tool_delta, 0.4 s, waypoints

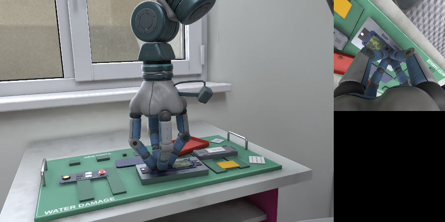R -20 203 516, -1 100 -1, -96 -1 -27, 14, tips 0 -16 158, 14 0 158, 0 16 159, -16 0 157. Camera 246, -1 20 98, 100 3 0

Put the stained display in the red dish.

R500500501500500500486t500503499i495500499m500496498r504500499
